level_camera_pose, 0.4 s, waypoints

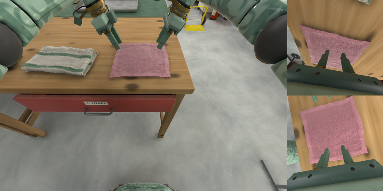R 71 263 471, -40 92 1, 1 0 100, 38. L -112 264 468, 36 93 -1, 1 1 100, 38. Base. Head 0 54. Camera 1144, 0 81 58, 100 0 0
R518566368460592501501500600038 L472566367536593499501501600038 B500500500 E500500

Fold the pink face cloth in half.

R519581367 L474581366
